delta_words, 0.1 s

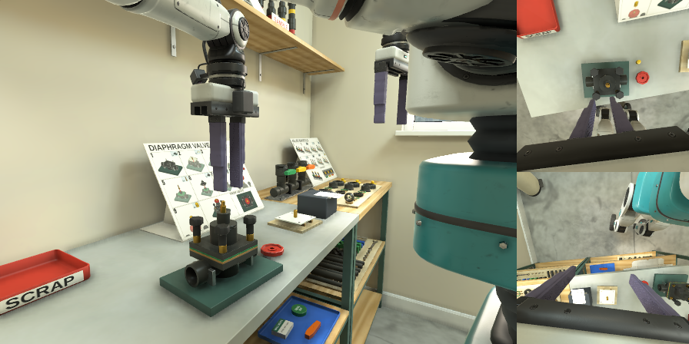R 345 -37 744, 0 100 0, -73 0 -68, 128. L -54 88 504, 0 100 1, 57 -1 82, 34. Base. Camera 1113, 0 13 99, 100 0 0

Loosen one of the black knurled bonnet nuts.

R right 0 L left 9 down 16 near 16 tipnear 1 cw 23 B500500500
